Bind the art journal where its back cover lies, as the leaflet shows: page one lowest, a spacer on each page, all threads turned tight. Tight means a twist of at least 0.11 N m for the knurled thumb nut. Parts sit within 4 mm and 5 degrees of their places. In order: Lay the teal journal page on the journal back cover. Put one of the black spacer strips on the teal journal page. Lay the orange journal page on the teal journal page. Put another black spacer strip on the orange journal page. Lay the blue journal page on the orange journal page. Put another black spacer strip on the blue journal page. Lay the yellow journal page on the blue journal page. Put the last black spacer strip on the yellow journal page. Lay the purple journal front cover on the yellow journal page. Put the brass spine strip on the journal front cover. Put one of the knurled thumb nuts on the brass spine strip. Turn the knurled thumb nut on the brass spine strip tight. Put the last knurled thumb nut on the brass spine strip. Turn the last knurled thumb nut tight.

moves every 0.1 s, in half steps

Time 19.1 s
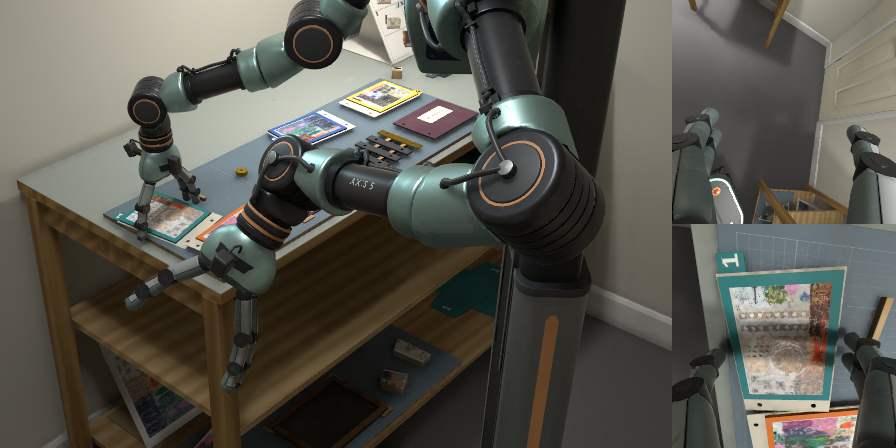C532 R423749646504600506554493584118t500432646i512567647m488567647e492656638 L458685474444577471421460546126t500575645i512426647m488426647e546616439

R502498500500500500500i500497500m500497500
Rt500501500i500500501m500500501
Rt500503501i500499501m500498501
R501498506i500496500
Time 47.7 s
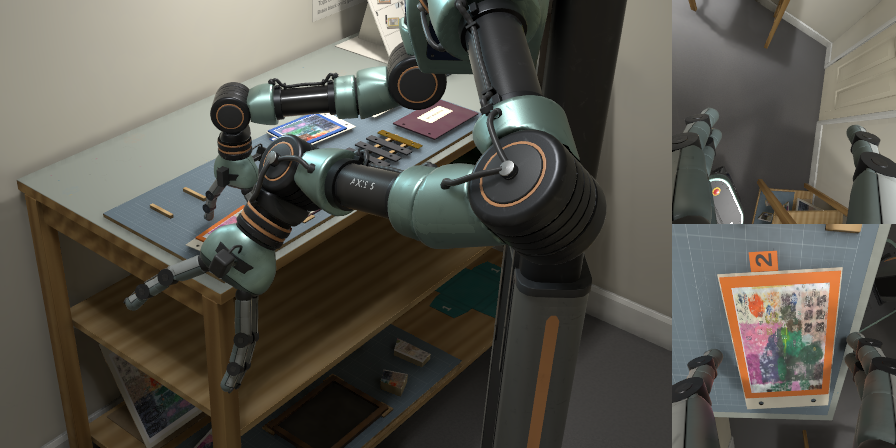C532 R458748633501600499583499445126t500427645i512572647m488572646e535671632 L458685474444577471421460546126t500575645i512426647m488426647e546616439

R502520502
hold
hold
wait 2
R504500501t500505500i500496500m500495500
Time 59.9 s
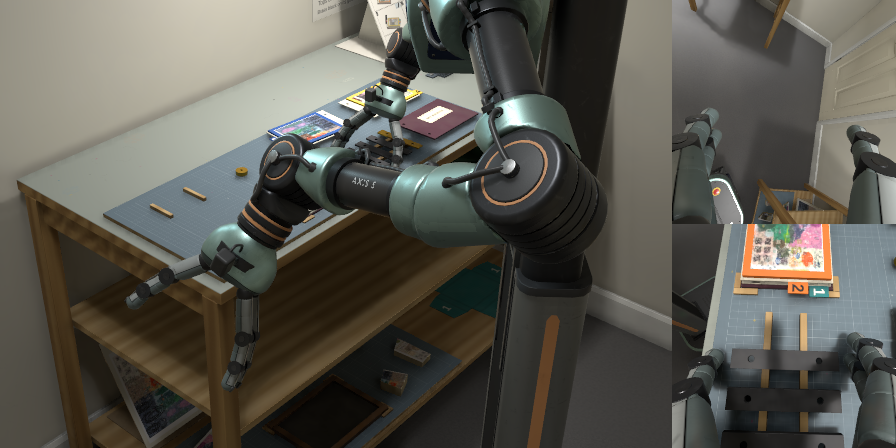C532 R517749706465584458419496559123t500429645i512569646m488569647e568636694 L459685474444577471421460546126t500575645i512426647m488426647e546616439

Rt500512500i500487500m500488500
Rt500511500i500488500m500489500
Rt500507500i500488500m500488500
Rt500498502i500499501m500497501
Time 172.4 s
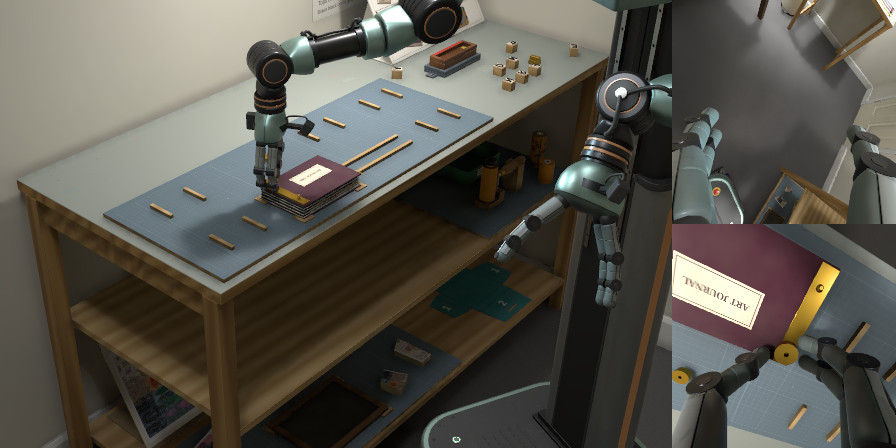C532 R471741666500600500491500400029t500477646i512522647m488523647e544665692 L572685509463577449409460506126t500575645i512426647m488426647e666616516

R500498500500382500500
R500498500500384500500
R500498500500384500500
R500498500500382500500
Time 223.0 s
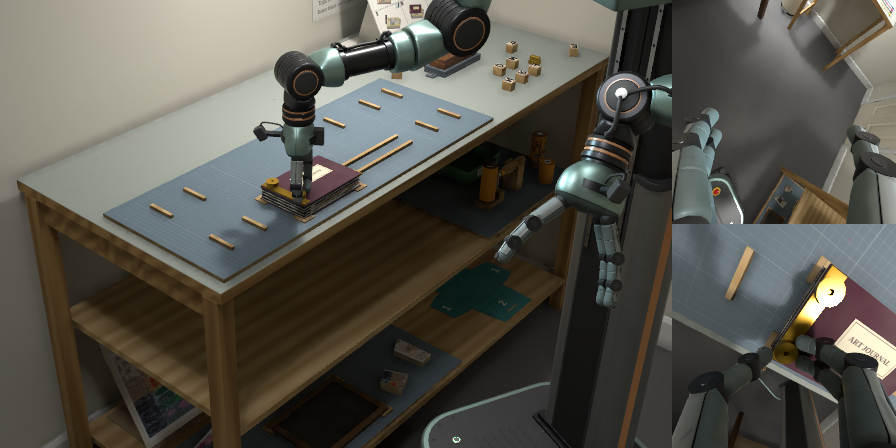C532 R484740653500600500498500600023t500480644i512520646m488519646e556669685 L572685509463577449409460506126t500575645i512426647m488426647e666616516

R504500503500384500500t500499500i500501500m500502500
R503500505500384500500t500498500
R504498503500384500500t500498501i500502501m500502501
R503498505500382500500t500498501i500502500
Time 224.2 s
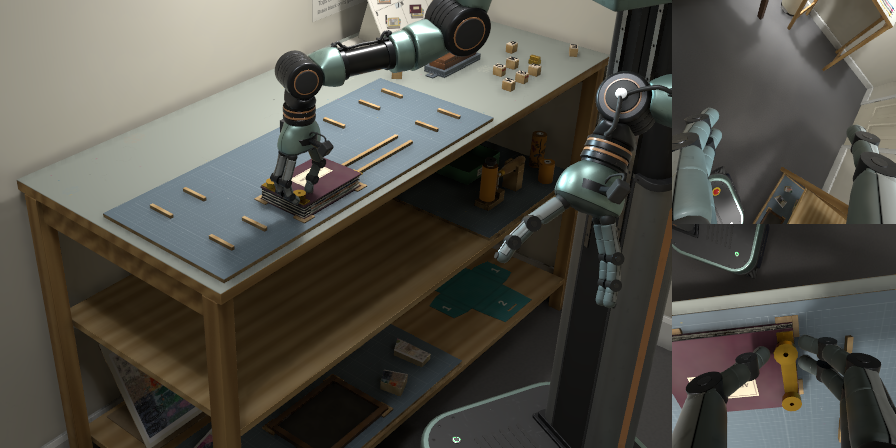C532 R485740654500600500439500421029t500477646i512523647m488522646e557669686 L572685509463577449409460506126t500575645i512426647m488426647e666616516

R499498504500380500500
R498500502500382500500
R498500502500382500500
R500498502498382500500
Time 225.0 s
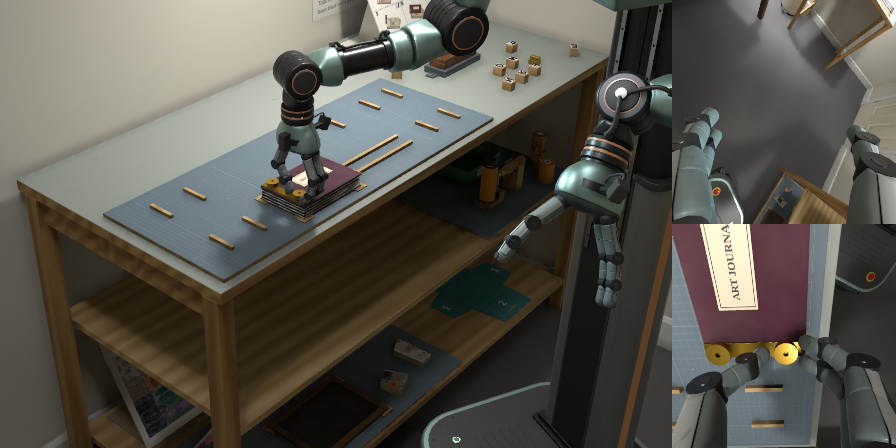C532 R484741654500600500584500445029t500477646i512523647m488522646e556669686 L572685509463577449409460506126t500575645i512426647m488426647e666616516

R500498500500384500500
R500498500500382500500
R502498500500388500500
R502498500500428500500
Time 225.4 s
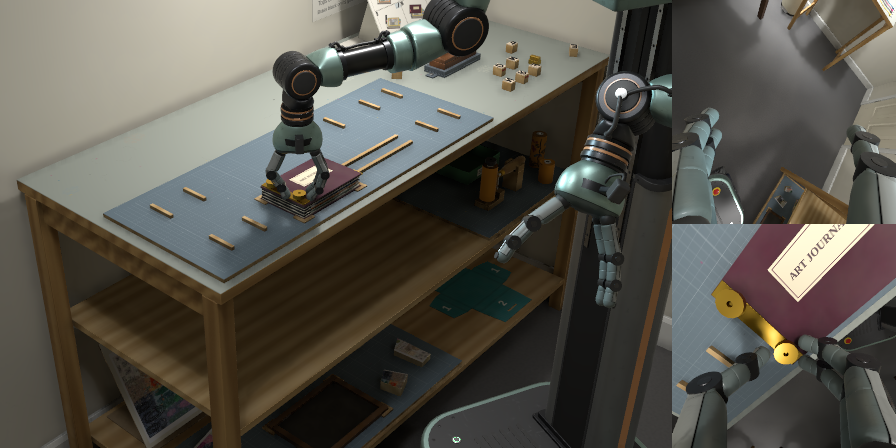C532 R484740654500600500598500521029t500477646i512523647m488522646e556669685 L572685509463577449409460506126t500575645i512426647m488426647e666616516

R502498500500470500500
hold
hold
R500498502500504500500t500504500i500496500m500497500
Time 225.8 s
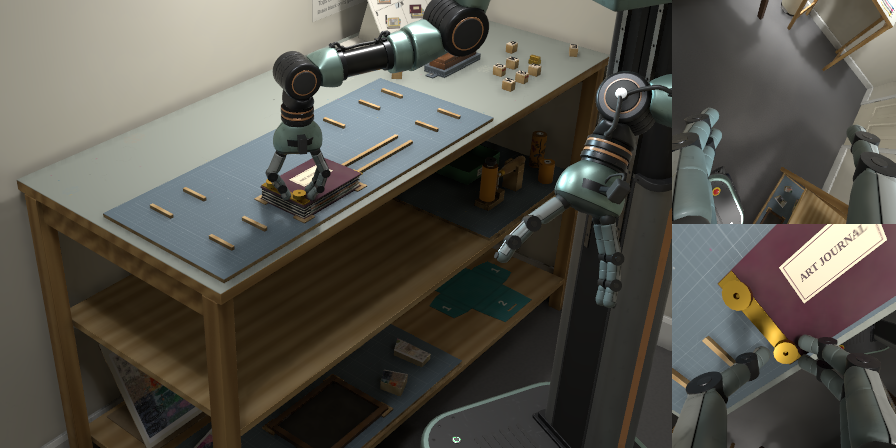C532 R484740654500600500597500526029t500477646i512523647m488522646e556669685 L572685509463577449409460506126t500575645i512426647m488426647e666616516

R500498502500506500500t500511500i500489500m500489500
R502498502500508500500t500506498i500496499m500496499
R502498502498512502500t500502500i500498500m500498500
R502500502498528502500t500506498i500495499m500497499
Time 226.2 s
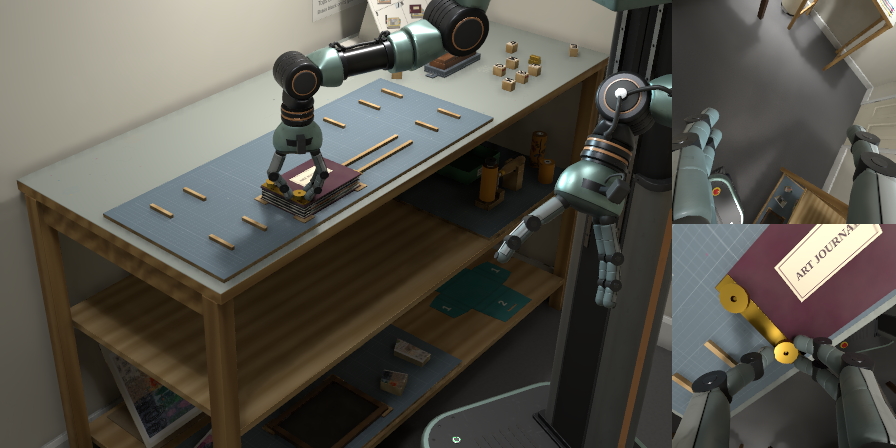C532 R484740654500600499598500518019t500482645i512518647m488518646e556669685 L572685509463577449409460506126t500575645i512426647m488426647e666616516

R501498504500548500500t500515495i500488497m500489497
R501498504500578498500t500521491i500484494m500484495
R501500504500606500500t500516493i500487495m500489496
R501498504500620500500t500516493i500487495
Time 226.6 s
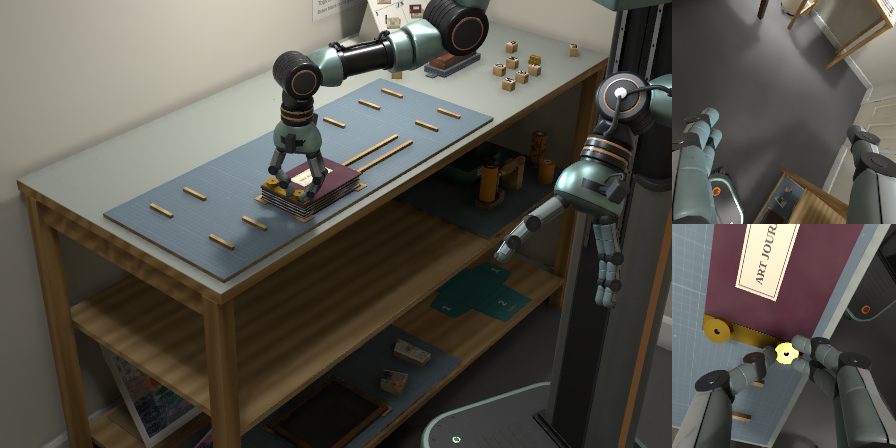C532 R484741654500600500592500460014t500484645i512516646m488514646e556669686 L572685509463577449409460506126t500575645i512426647m488426647e666616516

R503498505500624500500t500518492i500485495m500488496
R504498503500624500500t500521490i500484493m500486494
R504498503500624500500t500523489i500482493m500485494
R504498503500624500500
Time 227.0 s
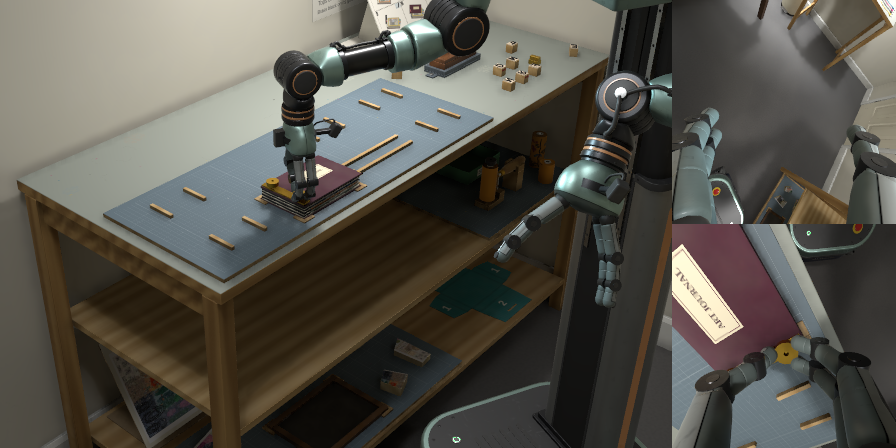C532 R484741654500600500529500404013t500485645i512515646m488514646e556669686 L572685509463577449409460506126t500575645i512426647m488426647e666616516

R504498501498622500500
R504498501500624500500t500522489
R504498501500624500500
R504498499500624500500
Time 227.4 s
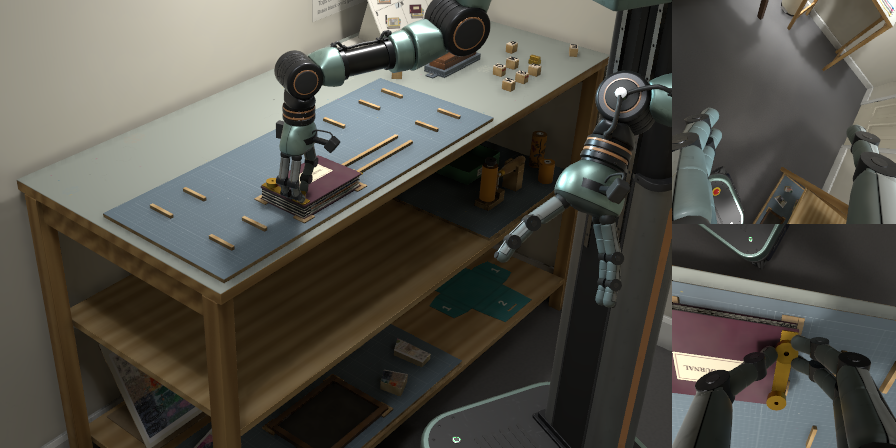C532 R484741655500600500445500417013t500485645i512515646m488514646e556669686 L572685509463577449409460507126t500575645i512426647m488426647e666616516

R504498499498622500500
R502498498498624500500
R502498498500622500500
R503498496500624500500
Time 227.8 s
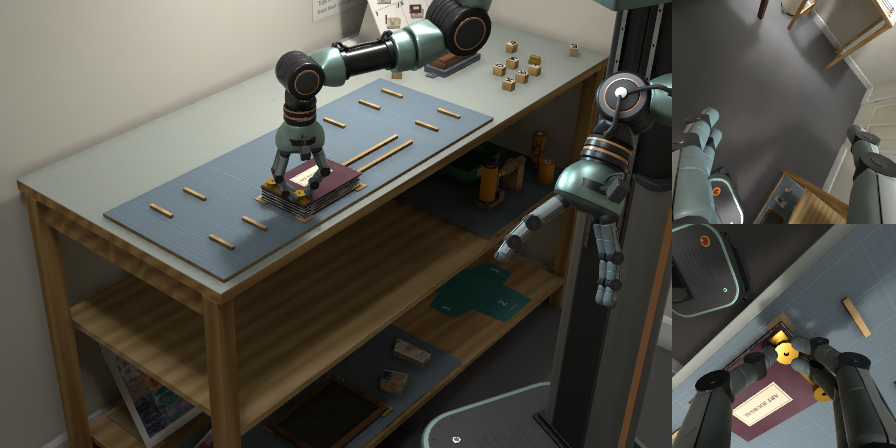C532 R485741654500600500401500488013t500485645i512515646m488514646e557669686 L572685509463577449409460506126t500575645i512426647m488426647e666616516

R501498496500622500500
R500498498500624500500
R500498498500622500500
R500498500500606500500
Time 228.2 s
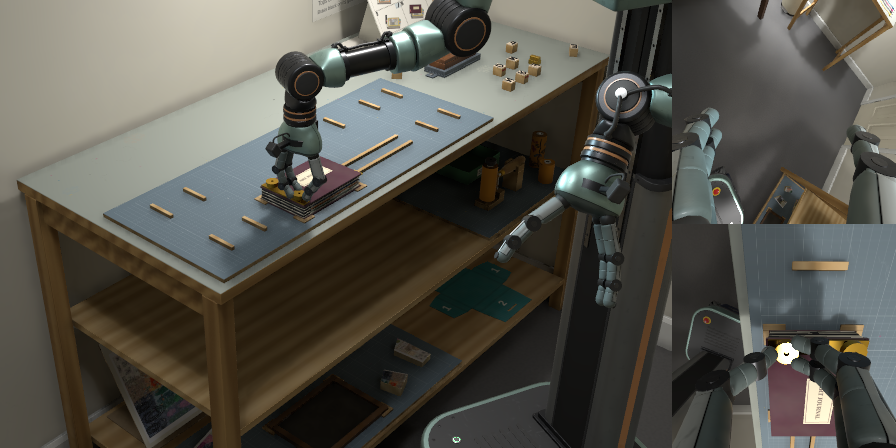C532 R485741654500600500426500567013t500485645i512515647m488514646e557669685 L572685509463577449409460506126t500575645i512426647m488426647e666616516

R500498500500582500500
R500498500500572500500
R500498500498572500500
R500498500498570500500
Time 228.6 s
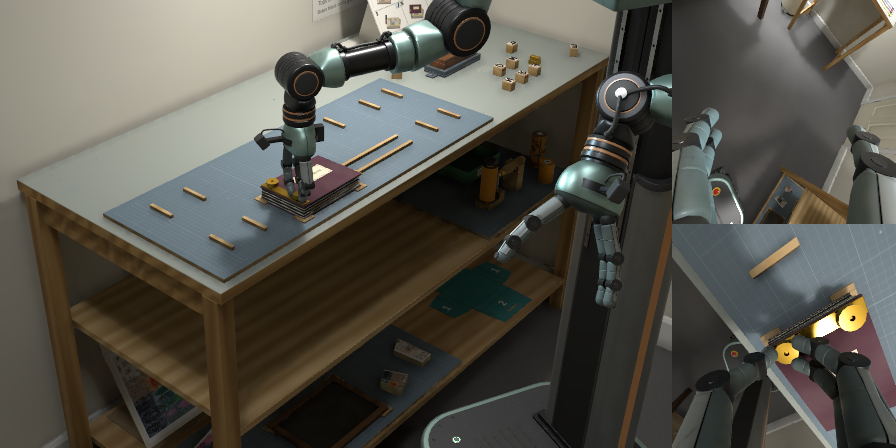C532 R484741653500600500469500595013t500485645i512515647m488514646e556669685 L572685509463577449409460506126t500575645i512426647m488426647e666616516

R500498502500570500500
R500498502500570500500
R500498502500570500500
R500498502500570500500
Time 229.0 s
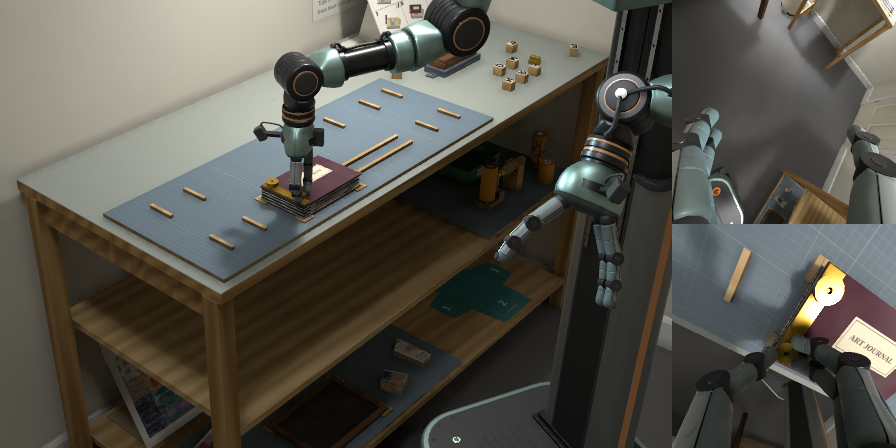C532 R484741653500600500518500598013t500485645i512515647m488514646e556669685 L572685509463577449409460506126t500575645i512426647m488426647e666616516

R500498502500572500500
R500498502500572500500
R500498502500572500500
R502498502500570500500
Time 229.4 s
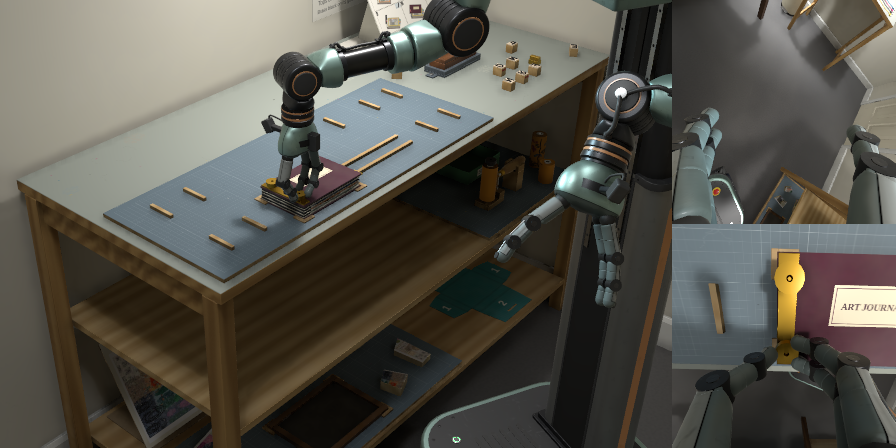C532 R484741653500600500563500577013t500485645i512515646m488515646e556669685 L572685509463577449409460506126t500575645i512426647m488426647e666616516

R502498502500568500500
R502498502498546500500
R502498502498522500500
R502498502500510500500
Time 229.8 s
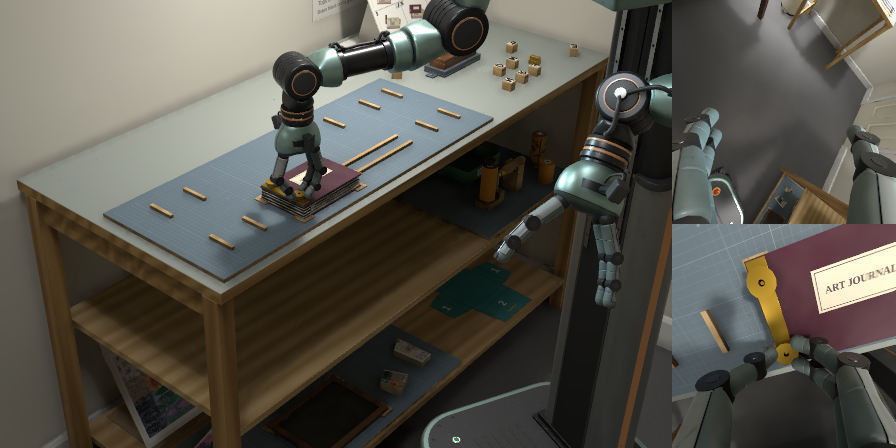C532 R484741653500600500582500557013t500485645i512514646m488515646e556669685 L572685509463577449409460506126t500575645i512426647m488426647e666616516

R502498500500506500500
R502498500500506500500i500483492m500484493
R502498500500506500500
R502498502500498500500
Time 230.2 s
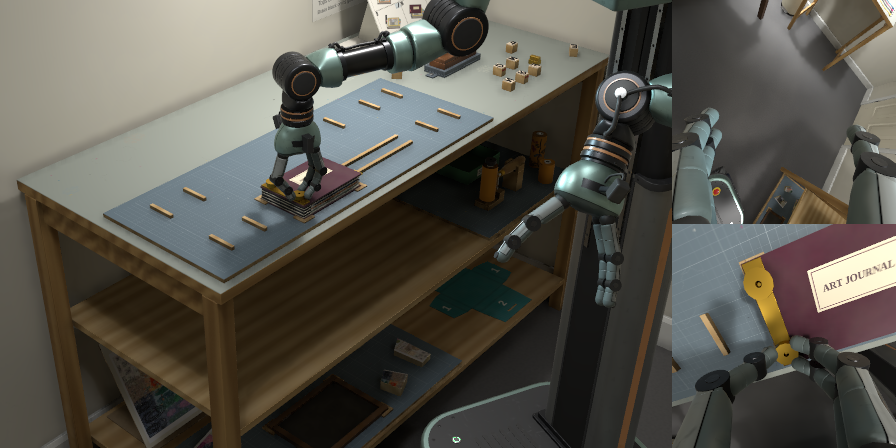C532 R484741654500600500584500555012t500485645i512514646m488515646e556669685 L572685509463577449409460507126t500575645i512426647m488426647e666616516

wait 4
Rt500514494i500489496m500489496
Rt500503499i500497499m500497499
Rt500499500i500501500m500501500
Rt500498500i500502500m500502500
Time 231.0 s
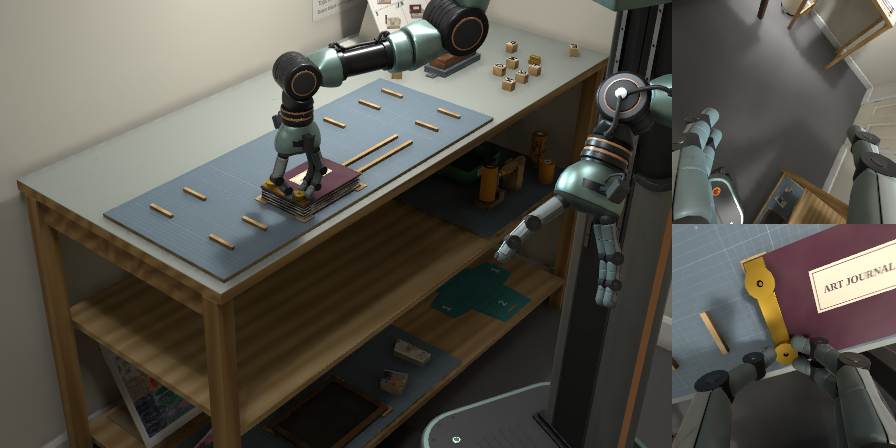C532 R484741654500600500582500557015t500483645i512515647m488516646e556669685 L572685509463577449409460506126t500575645i512426647m488426647e666616516

Rt500497500i500504500m500503500
Rt500495500i500506500m500505500
Rt500486500i500516500m500515500
Rt500479500i500523500m500521500
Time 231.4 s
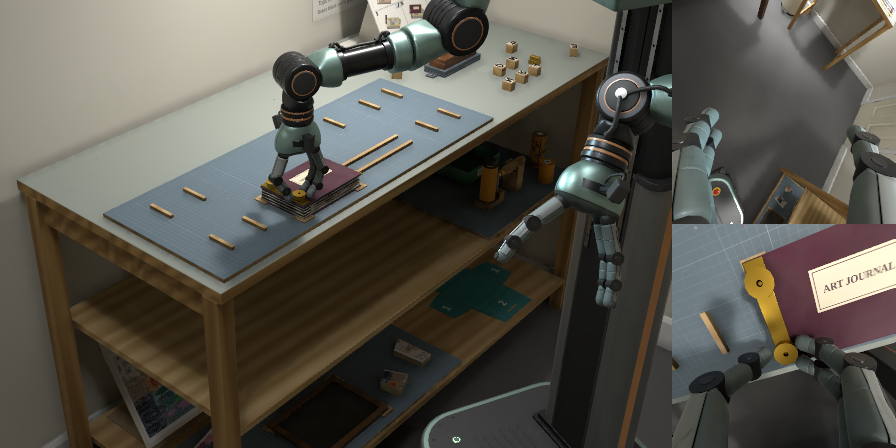C532 R484741654500600500583500556028t500477646i512522647m488522646e556669685 L572685509463577449409460506126t500575645i512426647m488426647e666616516

Rt500481500m500519500
hold
hold
hold
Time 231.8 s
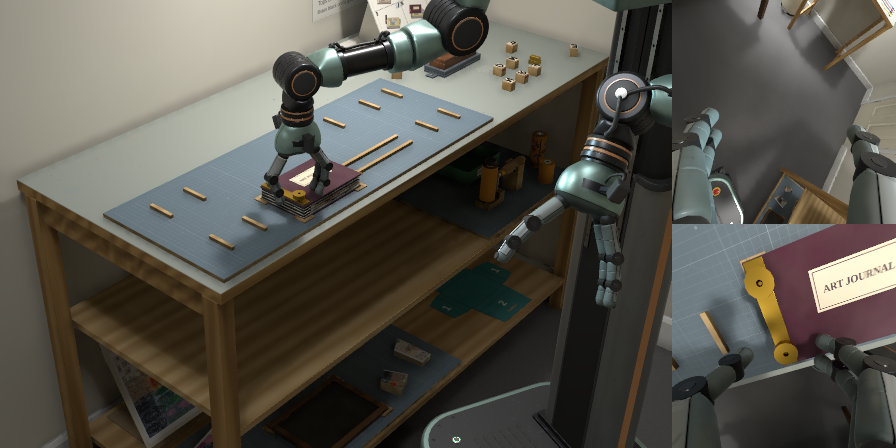C532 R484741654500600500583500556065t500459645i512541647m488540646e556669685 L572685509463577449409460506126t500575645i512426647m488426647e666616516

hold
R500496502
R502486502500500502500
R506464503497498508500
R511444506494494517500
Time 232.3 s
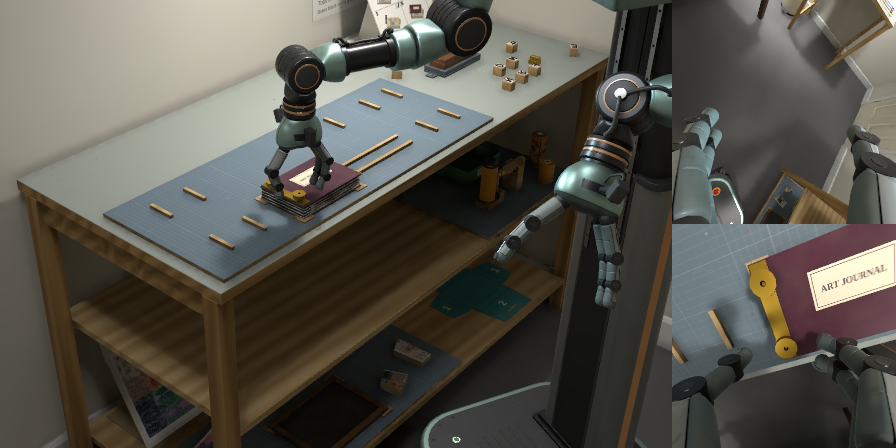C532 R484736653496600499582504557065t500458645i512541647m488540646e557669686 L572685509463577449409460506126t500575645i512426647m488426647e666616516

R521430511490486531500
R530426514488478543500
R552420521491464551500
R571416528499446554500
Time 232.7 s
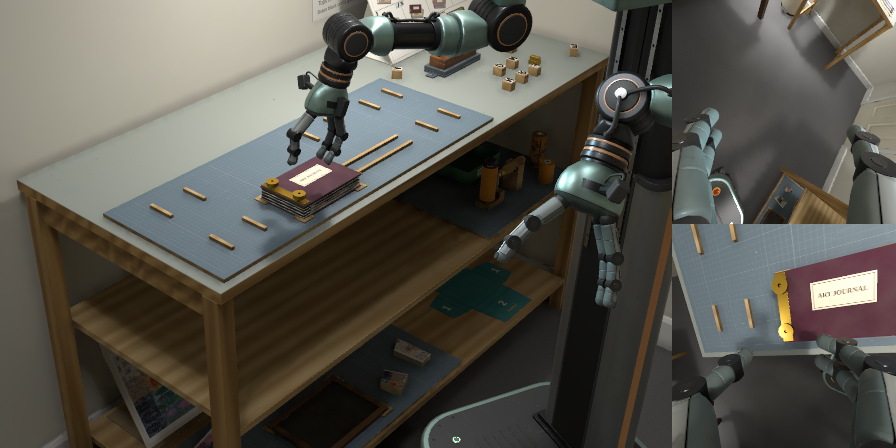C532 R491720656468594489564530571065t500458645i512541647m488540646e577671696 L572685509463577449409460506126t500575645i512426647m488426647e666616516

R580426533508438547500
R577448531517440535500
R557472524517454525500
R532490515510474515500
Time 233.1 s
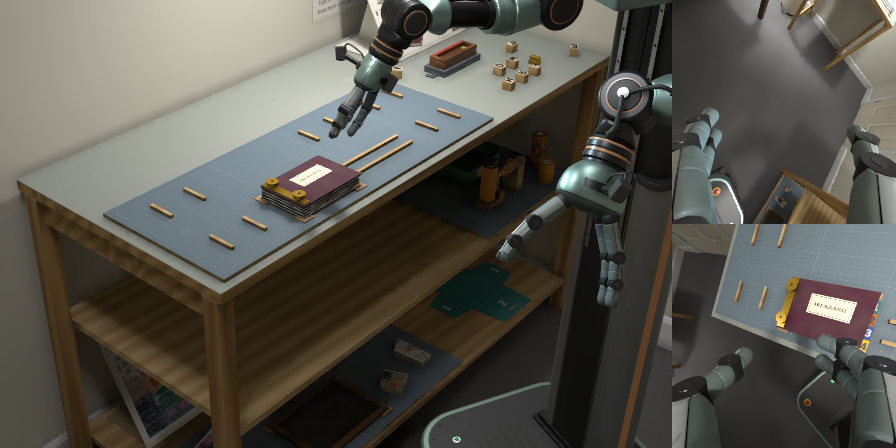C532 R505711661452586483526533591065t500458645i512541647m488540646e602664706 L573685509462577449409460506126t500575645i512426647m488426647e666616516

R511498508503488508500
hold
R500500502
hold
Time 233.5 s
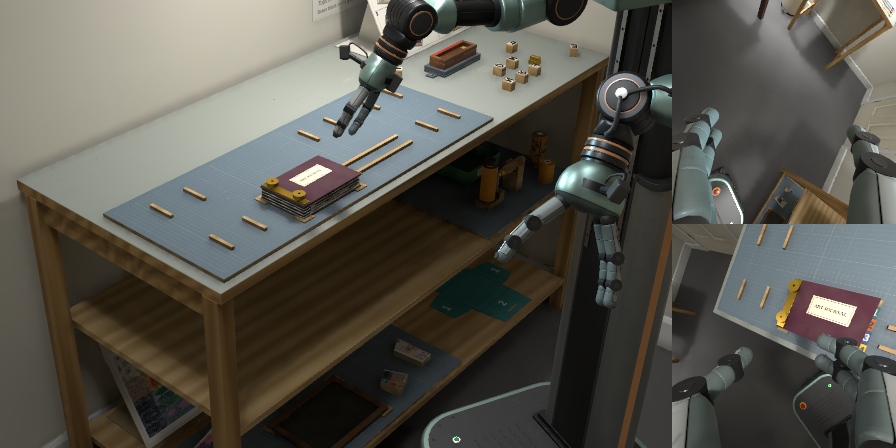C532 R505710661451585482522533592065t500458645i512541647m488540646e605663708 L572685509463577449409460506126t500575645i512426647m488426647e666616516

hold
hold
hold
hold
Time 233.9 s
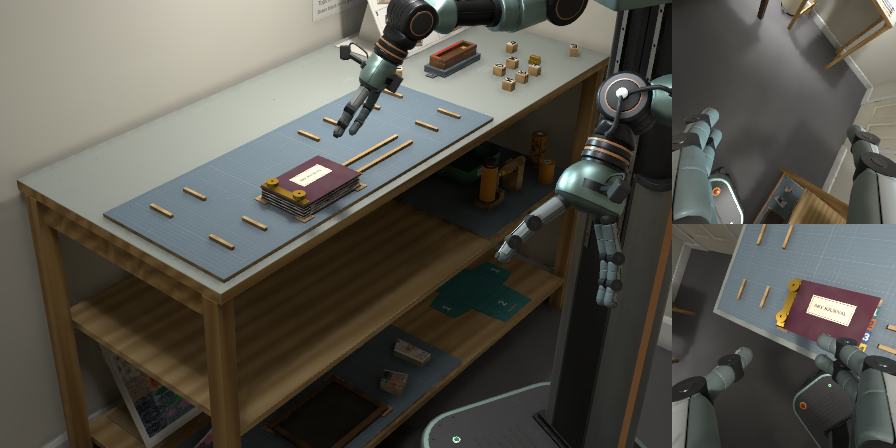C532 R505711661451585482522533592065t500458645i512541647m488540646e605663708 L572685509462577449409460506126t500575645i512426647m488426647e666616516

hold
hold
hold
hold
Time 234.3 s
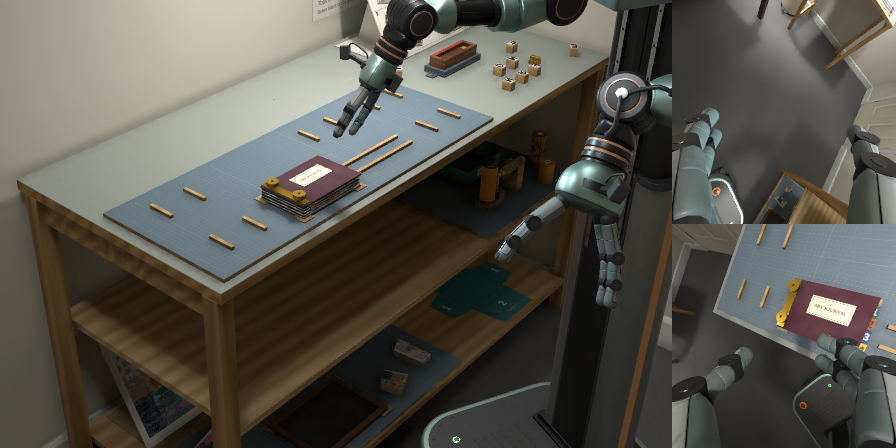C532 R505711661451585482522533592065t500458645i512541647m488540646e605663708 L572685509463577449409460506126t500575645i512426647m488426647e666616516

done
